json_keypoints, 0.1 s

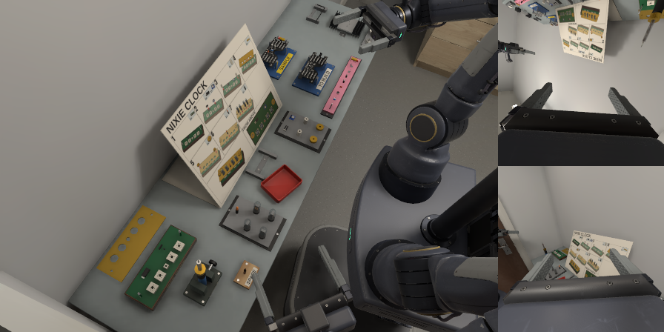R 325 -315 1142, 76 65 -7, 64 -76 -5, 110. L 329 293 1132, 59 -80 -12, 78 60 -19, 110. Camera 375 497 1759, 11 -51 -86, -95 -29 5
{"right": {"points": [234.0, -392.3, 1149.9, 283.5, -265.2, 1144.6, 367.1, -364.6, 1138.5]}, "left": {"points": [258.2, 389.0, 1146.8, 379.4, 332.1, 1120.1, 278.5, 254.0, 1144.9]}}

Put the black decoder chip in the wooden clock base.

{"right": {"points": [232.6, -393.3, 1149.6, 282.7, -266.5, 1144.3, 365.9, -366.2, 1138.1]}, "left": {"points": [260.5, 387.9, 1146.4, 381.4, 330.4, 1119.6, 280.1, 252.8, 1144.5]}}
